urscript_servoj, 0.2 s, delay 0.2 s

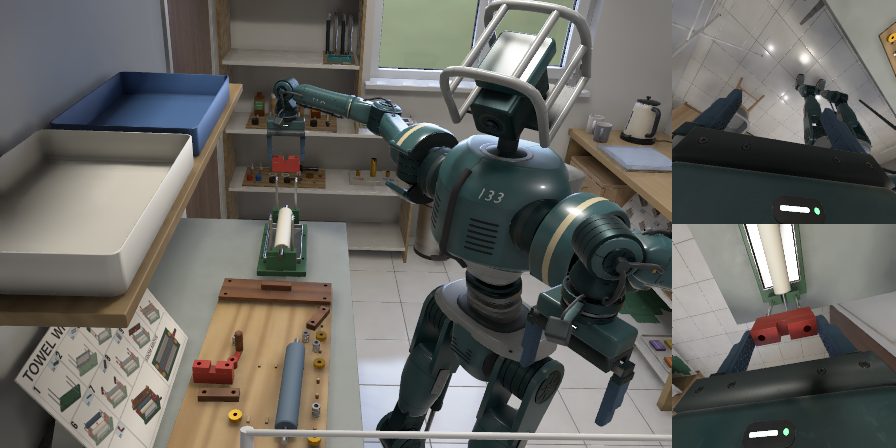R joints 90 116 -81 67 -94 99 -108, 117 -752 261, 0 0 -100, 87 -50 0, 84. L joints 19 104 5 121 115 -103 33, 298 388 370, 0 0 -100, 0 -100 0, 110. Torso joints 486. Base. Camera 864 690 887, -48 -74 -47, -85 53 4
servoj([1.5714, 2.0160, -1.4064, 1.1776, -1.6325, 1.7222, -1.8899]) # right
rq_move(61) # right
servoj([0.3339, 1.8207, 0.0895, 2.1184, 2.0072, -1.7997, 0.5677]) # left
rq_move(0) # left
set_torso([0.486])
set_base([0.000, 0.000, 0.0000])

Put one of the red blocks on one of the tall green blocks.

servoj([1.5811, 2.0239, -1.4771, 1.1874, -1.6109, 1.6635, -1.8851]) # right
rq_move(84) # right
servoj([0.3362, 1.8191, 0.0875, 2.1182, 2.0062, -1.8006, 0.5674]) # left
